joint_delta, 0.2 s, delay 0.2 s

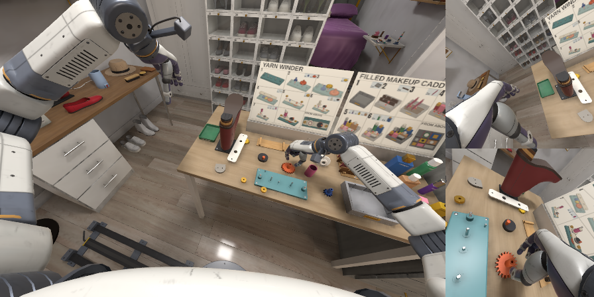R joints 33 51 -34 95 70 -62 -19, 570 -284 61, 0 0 -100, 75 66 0, 19, tips 15 21 124, 15 66 125, 6 43 74, -10 40 66, -21 39 60. L joints 96 45 -65 106 70 -97 55, 565 191 385, 0 0 -100, -100 0 0, 96, tips 15 12 123, 21 -106 124, 4 -106 125, -13 -107 122, -28 -104 102. Torso joints 682. Base. Camera 129 6 612, 67 5 -74, 7 -100 0

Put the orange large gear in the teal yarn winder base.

R480490494481492527483495t499505500i500502500m500500499r500500500l500500499 B500500500
